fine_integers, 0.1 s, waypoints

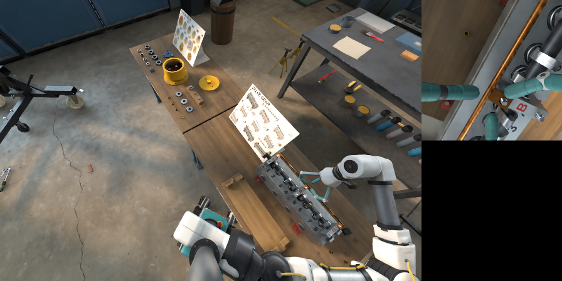R 450 -343 181, -10 7 -99, -85 51 13, 32, tips 0 -22 168, 20 11 168, -19 11 168. Base. Camera 96 18 1007, 39 21 -90, 46 -89 -1
45003,-34266,18135,15120,-26869,-1769,3213,0,-2236,16754,1985,1132,16751,-1925,1104,16779,0,0,0

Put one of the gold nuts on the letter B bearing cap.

45142,-34334,20129,15427,-27407,-80,3162,0,-2240,16749,1990,1144,16742,-1905,1168,16770,16,-56,10
